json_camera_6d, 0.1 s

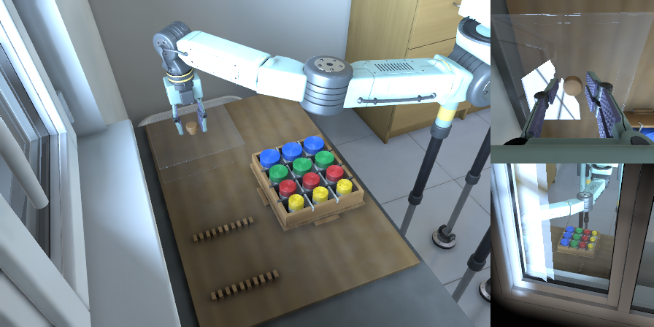R -145 -103 1096, 7 71 70, 94 -28 19, 48. Base. Camera 781, -7 -71 -70
{"arm": {"position": [-0.145, -0.103, 1.096], "rotation": [-0.328, -0.649, 0.687, 0.942, -0.278, 0.187], "gripper": 0.048}, "base": [0.000, 0.000, 0.000]}

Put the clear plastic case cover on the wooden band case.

{"arm": {"position": [-0.145, -0.103, 1.096], "rotation": [-0.327, -0.649, 0.687, 0.943, -0.276, 0.188], "gripper": 0.018}, "base": [0.000, 0.000, 0.000]}
